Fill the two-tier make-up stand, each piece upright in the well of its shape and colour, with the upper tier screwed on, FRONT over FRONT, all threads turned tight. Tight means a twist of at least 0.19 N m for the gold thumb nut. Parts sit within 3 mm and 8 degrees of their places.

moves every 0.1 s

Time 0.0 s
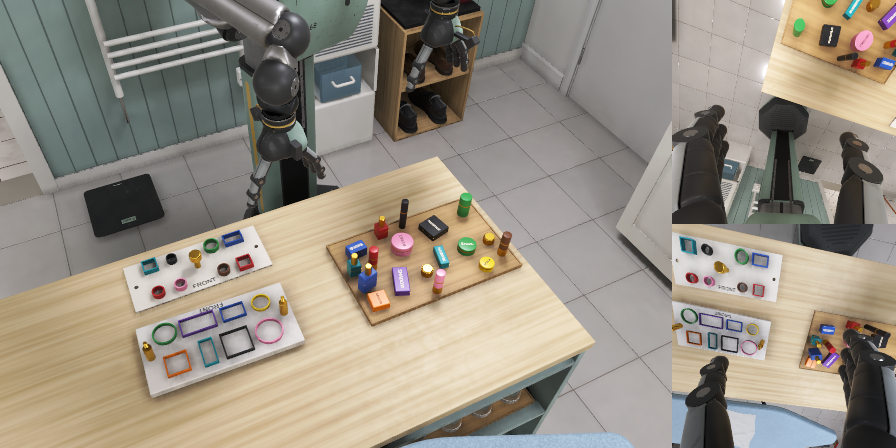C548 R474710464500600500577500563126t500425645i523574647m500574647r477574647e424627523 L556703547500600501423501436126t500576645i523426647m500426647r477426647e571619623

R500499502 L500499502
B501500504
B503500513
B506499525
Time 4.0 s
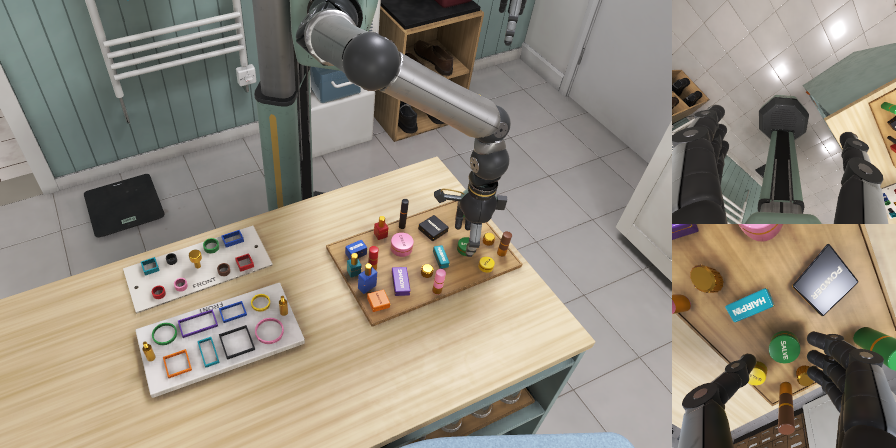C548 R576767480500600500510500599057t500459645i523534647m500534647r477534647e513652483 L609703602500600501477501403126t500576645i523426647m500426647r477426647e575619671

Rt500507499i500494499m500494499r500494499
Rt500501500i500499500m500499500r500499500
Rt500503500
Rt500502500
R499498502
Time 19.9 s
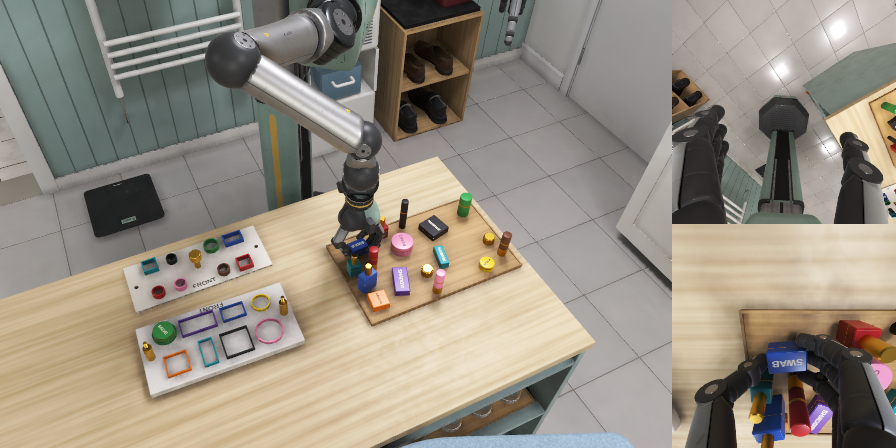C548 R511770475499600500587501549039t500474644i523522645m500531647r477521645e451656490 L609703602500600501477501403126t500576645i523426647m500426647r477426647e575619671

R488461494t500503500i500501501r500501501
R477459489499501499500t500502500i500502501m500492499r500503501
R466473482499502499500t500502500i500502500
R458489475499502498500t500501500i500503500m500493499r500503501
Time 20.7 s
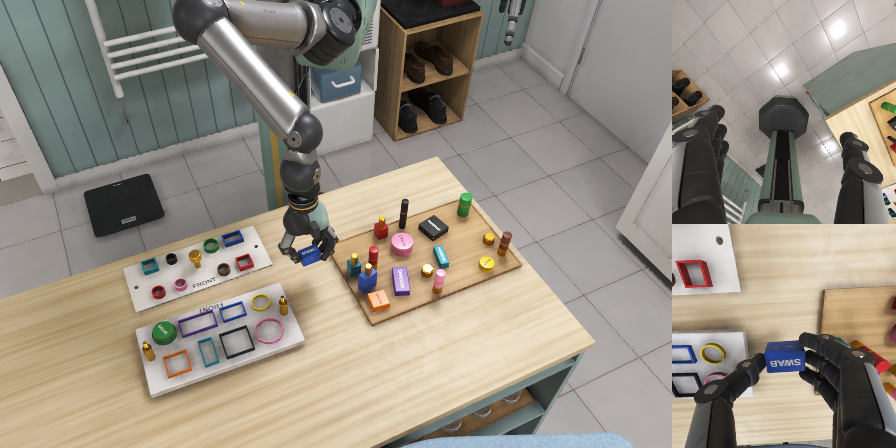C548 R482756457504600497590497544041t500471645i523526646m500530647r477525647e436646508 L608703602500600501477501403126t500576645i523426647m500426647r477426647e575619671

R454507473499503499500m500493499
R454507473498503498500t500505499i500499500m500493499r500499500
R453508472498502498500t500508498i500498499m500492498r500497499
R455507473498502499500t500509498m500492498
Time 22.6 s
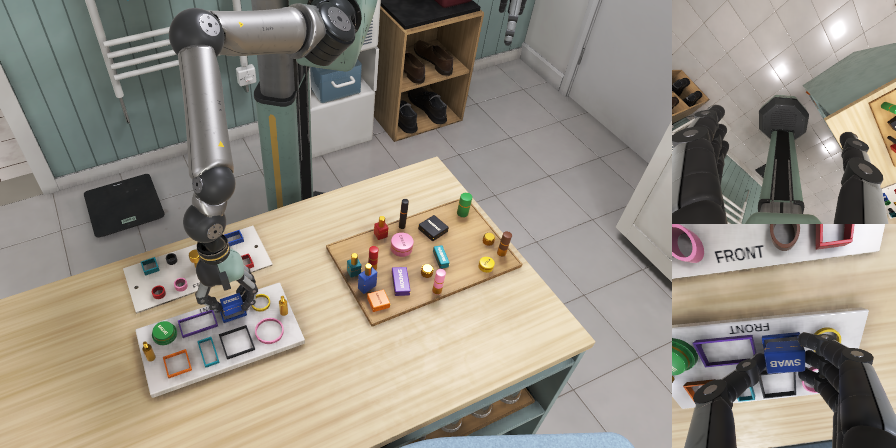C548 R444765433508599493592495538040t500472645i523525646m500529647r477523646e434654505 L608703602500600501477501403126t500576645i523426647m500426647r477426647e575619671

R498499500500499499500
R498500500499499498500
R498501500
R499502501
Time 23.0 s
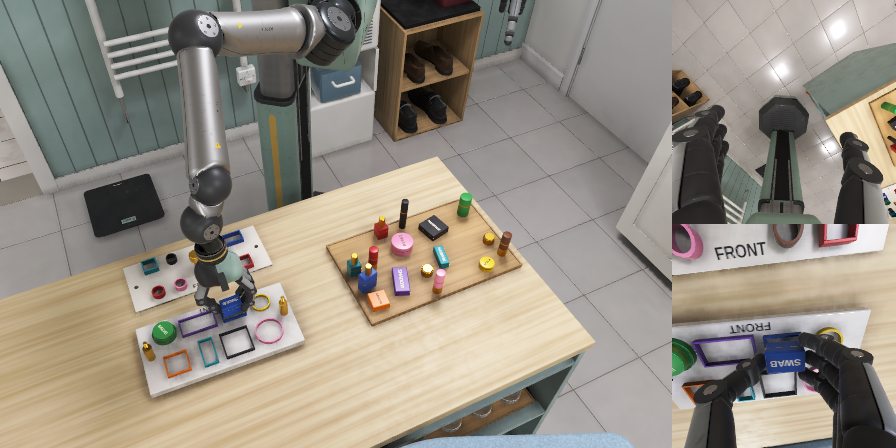C548 R444766433510599493592494539040t500472645i523525646m500529647r477523646e434654505 L608703602500600501477501403126t500576645i523426647m500426647r477426647e575619671

R499502501
R499502501
R498501502
R497500503
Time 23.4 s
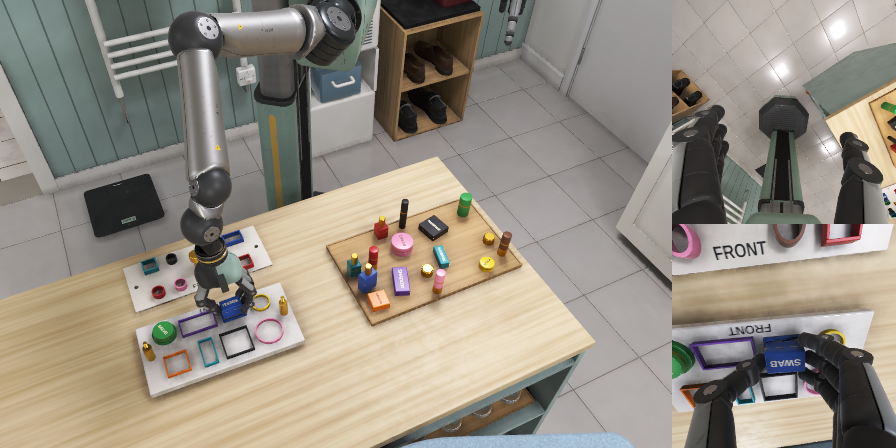C548 R443767433510599493592494539040t500472645i523525646m500529647r477523646e434655505 L609703602500600501477501403126t500576645i523426647m500426647r477426647e575619671

R498501502
R499503501
R499503501
hold
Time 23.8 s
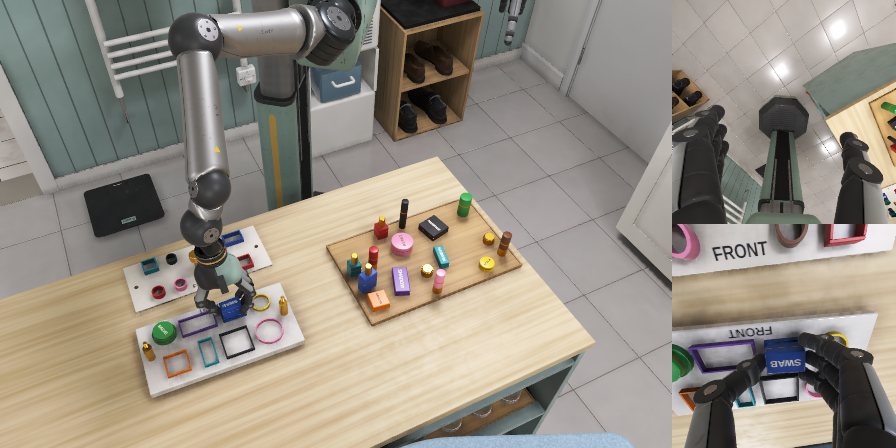C548 R443768433510599493592494539040t500472645i523525646m500530647r477523646e433656504 L609703602500600501477501403126t500576645i523426647m500426647r477426647e575619671

hold
hold
Rt500502500m500495499
Rt500501500m500499500
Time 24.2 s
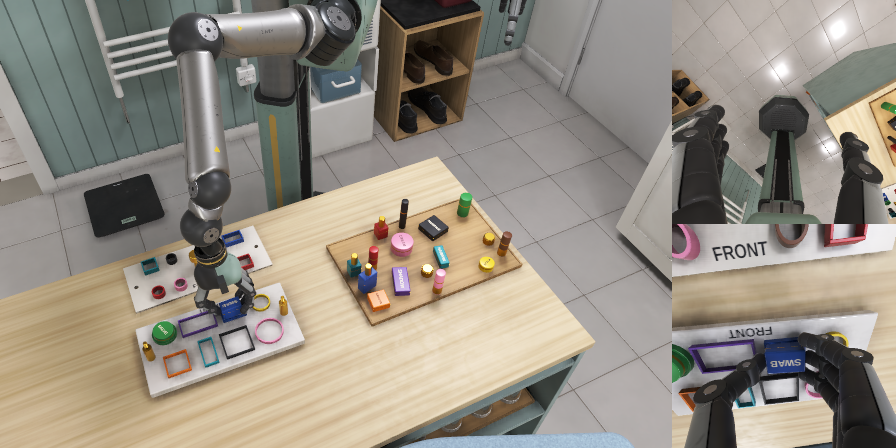C548 R443768433510599493592494539040t500472645i523525646m500530647r477523646e433656504 L608703602500600501477501403126t500576645i523426647m500426647r477426647e575619671

Rt500499500i500501500m500501500
Rr500501500
Rt500498500i500502500m500501500r500502500
Ri500502500m500501500r500503500
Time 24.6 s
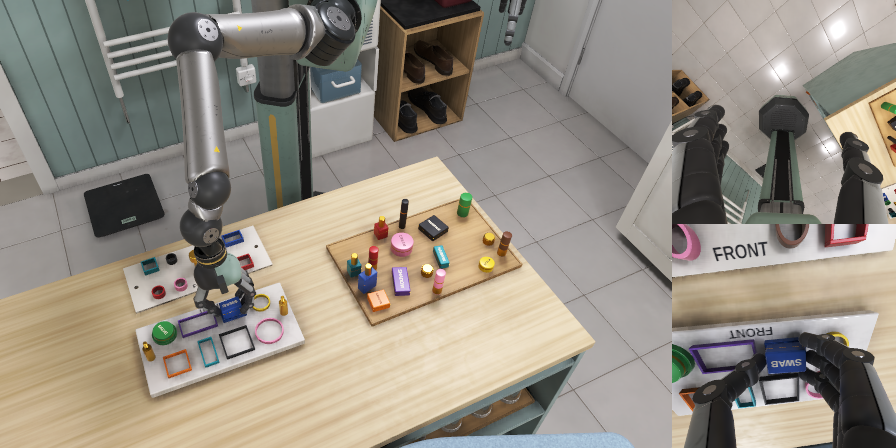C548 R443768433510599493592494539043t500471645i523526646m500532647r477525646e433656505 L608703602500600501477501403126t500576645i523426647m500426647r477426647e575619671

R500499501t500495500i500505500m500504500r500505500
Rt500494500i500507500m500505500r500508501
Rm500504500
Ri500504500m500501500r500505501
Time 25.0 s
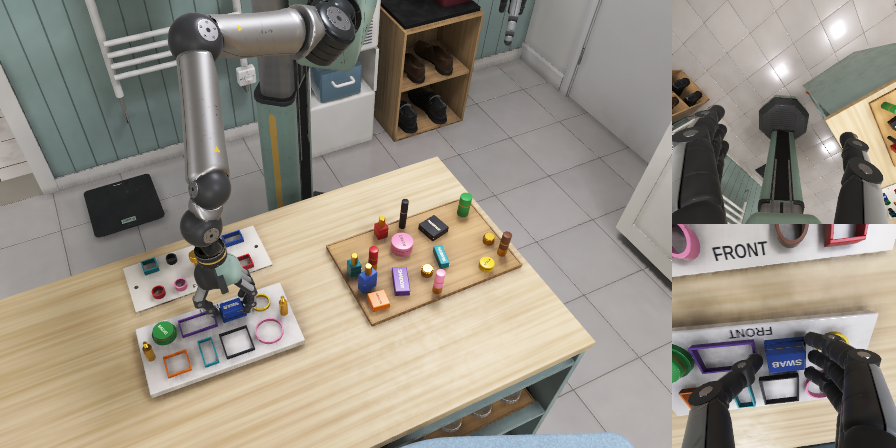C548 R443768433510599493592494539052t500466645i523532646m500536647r477532646e433656504 L608703602500600501477501403126t500576645i523426647m500426647r477426647e575619671

Rm500499500r500503500
Rm500498500
R499493501i500501500
R500481501
R504469503500498500500e500486508
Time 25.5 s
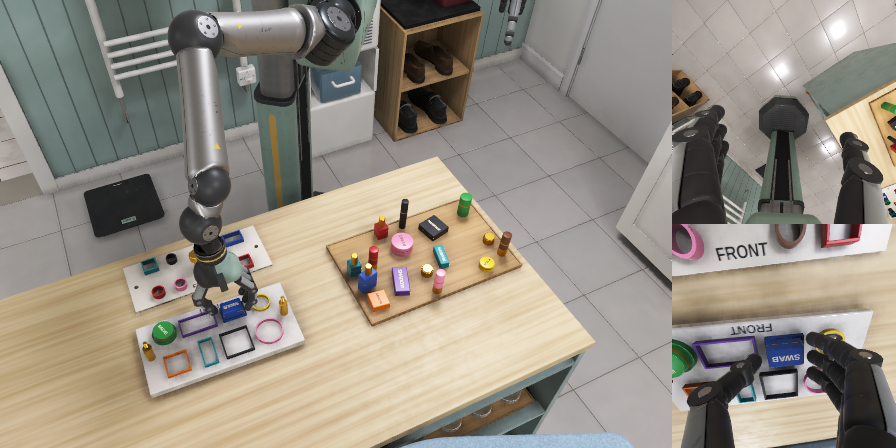C548 R443765433510599493592494539052t500465645i523533646m500534647r477534646e434654505 L608703602500600501477501403126t500576645i523426647m500426647r477426647e575619671

R512460506500496500500
R525463508500492500500
R538476510501488501500
R546489511501485501500
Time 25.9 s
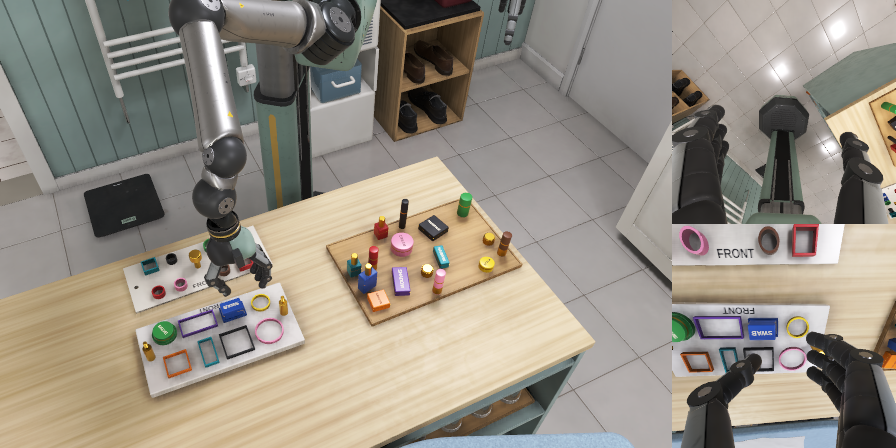C548 R454751436510599494587495550052t500465645i523534646m500534647r477534646e436645509 L608703602500600501477501403126t500576645i523426647m500426647r477426647e575619671

R549498512501484501500
R549500512501485501500
R550500513500485501500
R549500514500484501500
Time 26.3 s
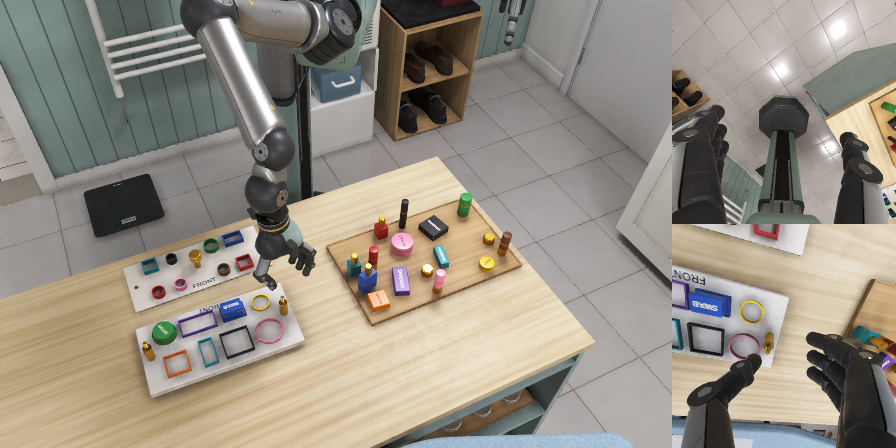C548 R476751441509600497573496569052t500465645i523534646m500534647r477534646e442642505 L608703602500600501477501403126t500576645i523426647m500426647r477426647e575619671

R550499514500484501500
R549500513500484501500
R549500512500484500500
R549500512500485500500
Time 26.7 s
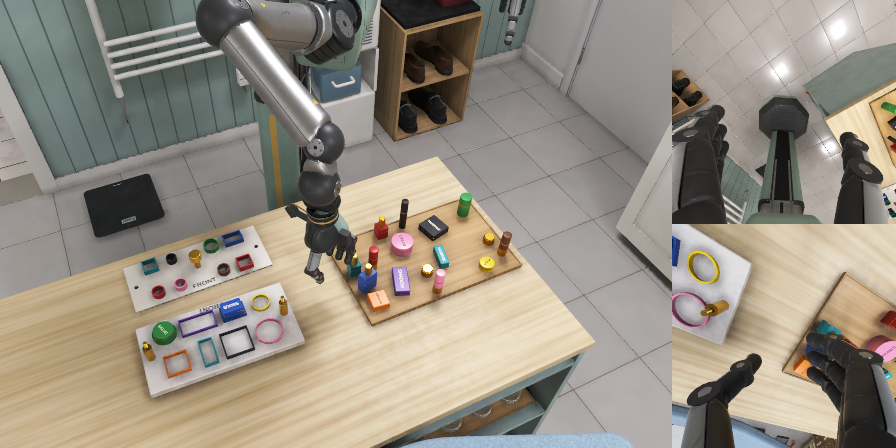C548 R499751446507600499553497584052t500465645i523534646m500534647r477534646e450642499 L609703602500600501477501403126t500576645i523426647m500426647r477426647e575619671

R550500513500485501500
R549500513500484501500
R550500513500484501500
R549500513500485501500
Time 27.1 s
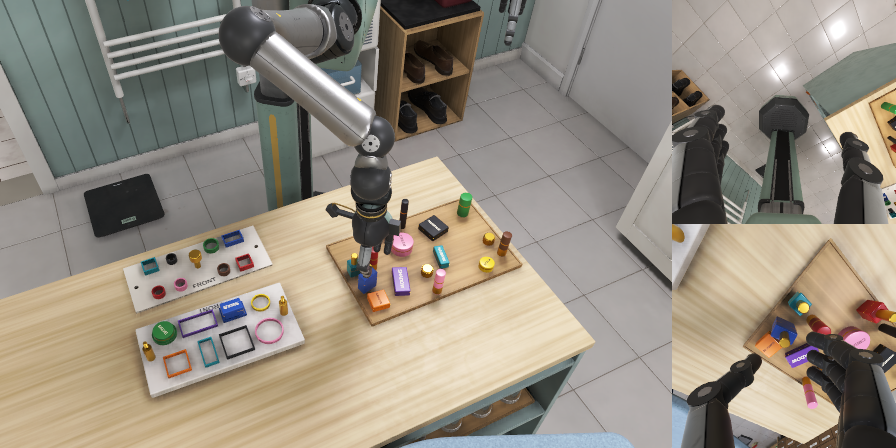C548 R521751451505600501532498595052t500465645i523534646m500534647r477534646e461646490 L609703602500600501477501403126t500576645i523426647m500426647r477426647e575619671

R550500513499484501500
R549499513499484501500
R547499512499485501500
R545499512499486501500
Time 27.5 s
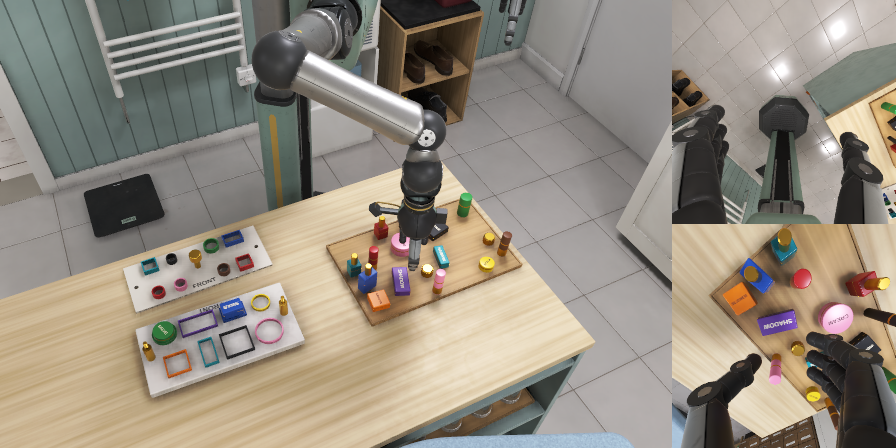C548 R543752457503600501508499600052t500465645i523534646m500534647r477534646e476653482 L609703602500600501477501403126t500576645i523426647m500426647r477426647e575619671

R543499511499487500500
R542499511499487500500
R544499512499486500500
R548500513499485500500
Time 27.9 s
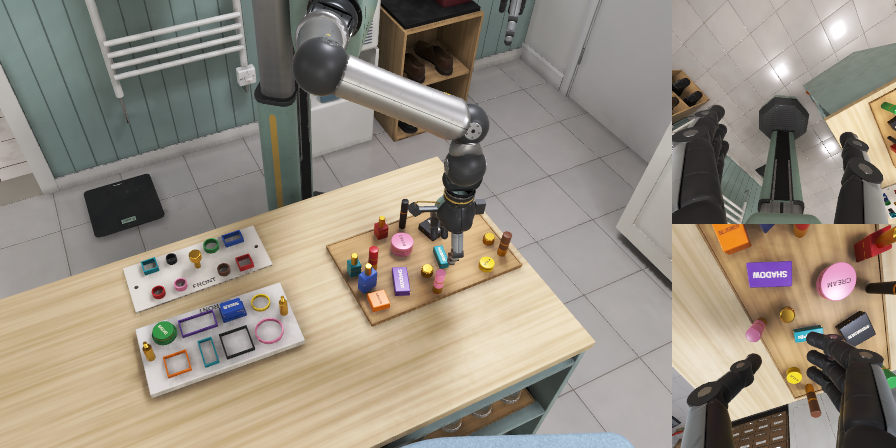C548 R562752461501600500488500599052t500465645i523534646m500534647r477534646e494652481 L608703602500600501477501403126t500576645i523426647m500426647r477426647e575619671

R549503514499485500500
R548508514500485500500
R536519510500488500500
R523529506499492500500
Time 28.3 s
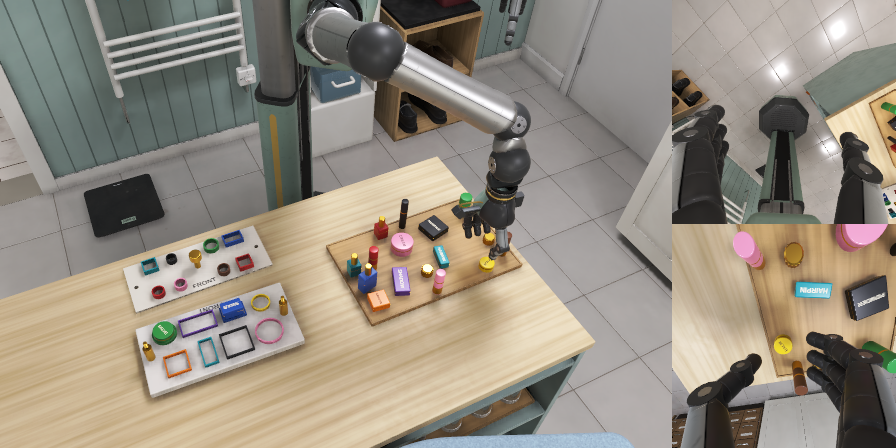C548 R583757466500600500467500594052t500465645i523534646m500534647r477534646e517650486 L609703602500600501477501403126t500576645i523426647m500426647r477426647e575619671

R511529503499496499500
R503521502
R499510501
hold
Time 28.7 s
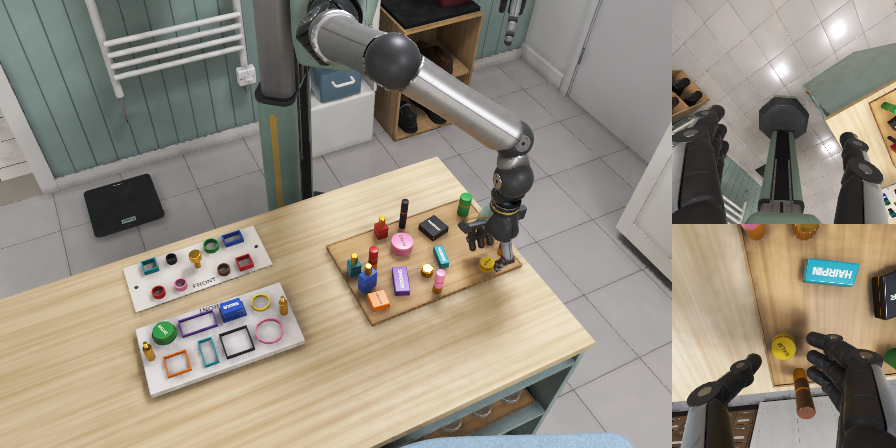C548 R586767467500600499464501593052t500465645i523534646m500534647r477534646e523654486 L608703602500600501477501403126t500576645i523426647m500426647r477426647e575619671

hold
hold
hold
hold
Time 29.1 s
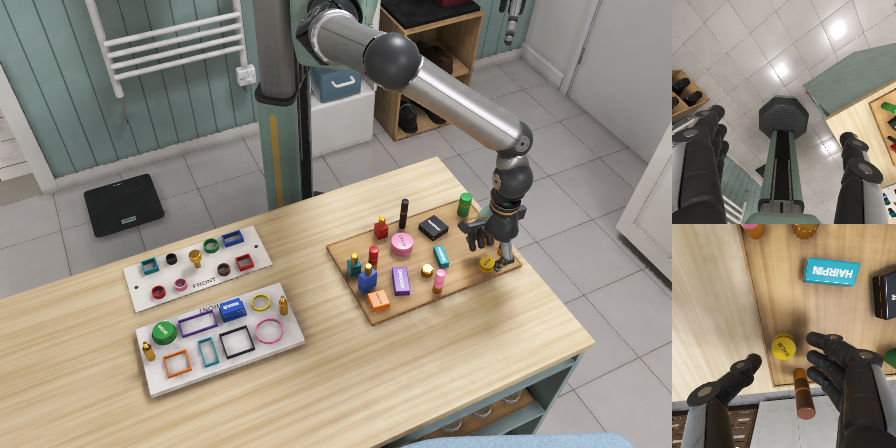C548 R586767467500600499464501593052t500465645i523534646m500534647r477534646e523654486 L609703602500600501477501403126t500576645i523426647m500426647r477426647e575619671

hold
hold
hold
R499506501501500500500t500501500m500499499
R498513501t500504500i500496500m500495499r500496500
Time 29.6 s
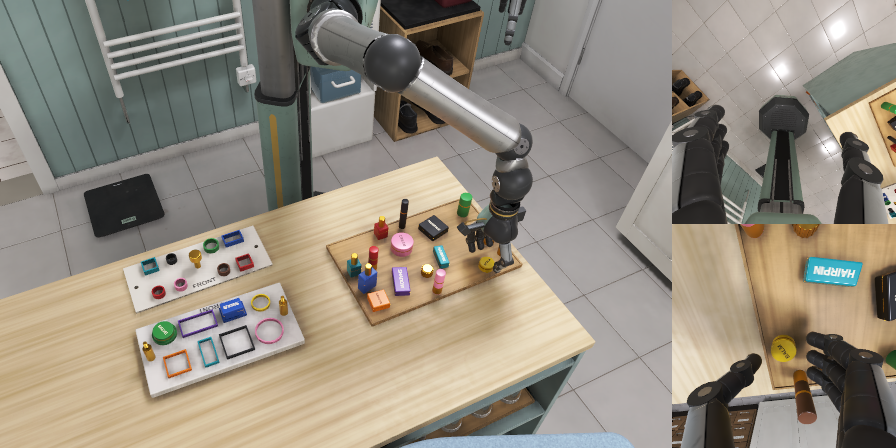C548 R585770467500600500464500593051t500465645i523534646m500533647r477534646e523655485 L608703602500600501477501403126t500576645i523426647m500426647r477426647e575619671

R498514500t500502500i500499500m500498500r500499500
R499510500t500506499i500497500m500497500r500497500
R499505501t500502500
Rt500502500i500499500
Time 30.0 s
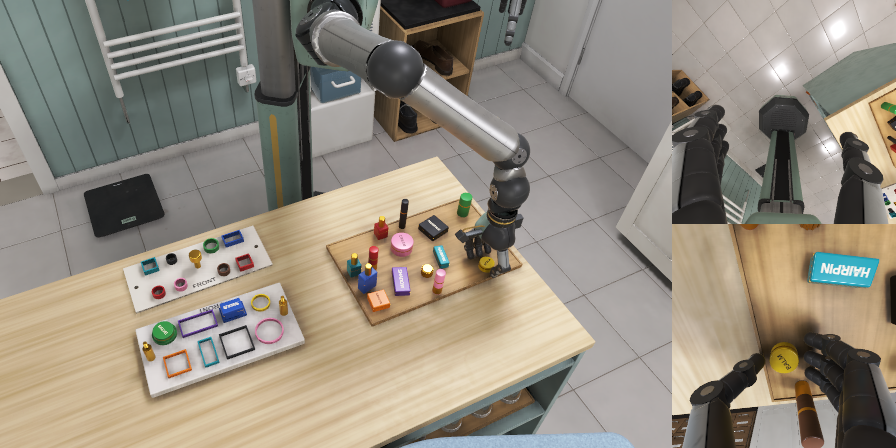C548 R585774467500600500464500593044t500469645i523531646m500530647r477531647e524657485 L609703602500600501477501403126t500576645i523426647m500426647r477426647e575619671

Rt500506499i500496500m500496500r500496500
Rt500500501i500500501m500500501r500499500
Rt500504500i500498500m500498500r500498500
Rt500501501i500498500m500498500r500498500
Rt500505500i500494500m500494500r500494500
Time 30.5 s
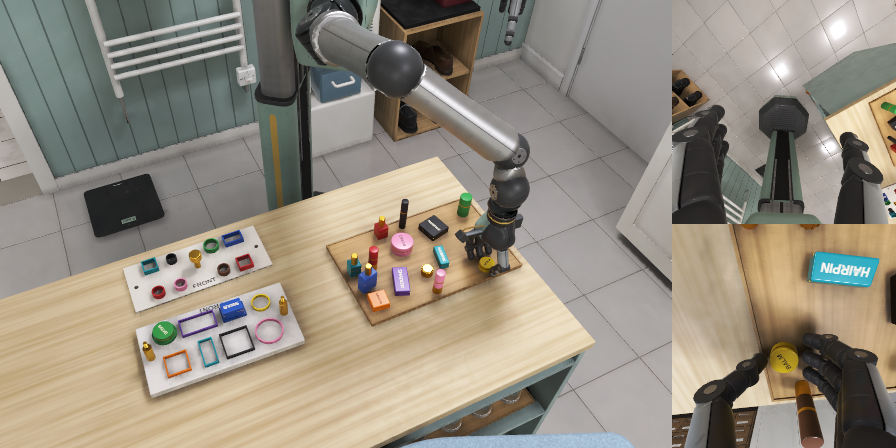C548 R585774467500600500464500593038t500472645i523529647m500528647r477528647e524657485 L609703602500600501477501403126t500576645i523426647m500426647r477426647e575619671

Rt500505500r500495500
Rt500505500i500495500m500495500r500495500
Rt500505500i500494500m500494500r500495500
Rt500501500m500499500r500495500
